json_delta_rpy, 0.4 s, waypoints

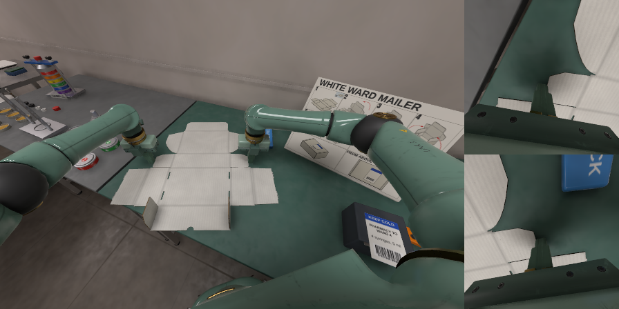R 521 -208 12, 0 2 -100, -28 -96 -2, 0. L 629 185 13, 0 -3 -100, -28 -96 3, 0. Base. Head -16 48. Camera 145 -22 503, 64 -18 -74, -27 -96 0

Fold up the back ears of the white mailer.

{"right": {"position": {"x": 1.0, "y": 5.0, "z": 16.8}, "rotation": {"roll": 0.4, "pitch": -0.2, "yaw": 0.1}}, "left": {"position": {"x": -0.3, "y": -4.6, "z": 16.4}, "rotation": {"roll": -0.3, "pitch": 0.1, "yaw": -0.1}}, "base": {"forward": -0.1, "left": 0.0, "turn_left": 0.0}, "head": {"pan": 0.1, "tilt": 0.0}}
